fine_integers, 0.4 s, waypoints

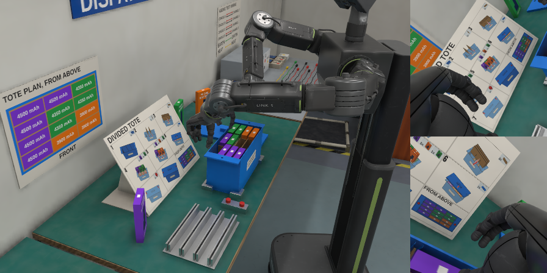R 489 39 203, 1 -1 -100, 84 -55 1, 36, tips 13 15 105, 20 64 105, 6 63 105, -8 34 56, -18 33 50. L 563 361 302, 0 0 -100, -65 76 0, 36, tips 12 -15 104, 20 -64 105, 5 -63 105, -8 -34 55, -18 -33 50. Base. Camera 533 1343 839, 2 -88 -47, -100 -3 2
48941,3865,20318,27516,14923,144,3581,1280,1522,10483,1983,6377,10494,563,6350,10519,-828,3373,5552,-1815,3265,4962,56298,36126,30175,-10836,29488,14,3604,1246,-1488,10449,2018,-6358,10506,494,-6346,10500,-841,-3385,5539,-1798,-3319,5028,0,0,0

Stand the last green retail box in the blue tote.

48973,3871,20314,27521,14921,151,3596,1271,1547,10481,1982,6383,10492,562,6337,10518,-829,3376,5565,-1779,3314,4952,56330,36137,30170,-10833,29485,13,3646,1260,-1430,10450,2016,-6364,10504,491,-6337,10500,-865,-3428,5467,-1776,-3328,5033,3002,8678,-879
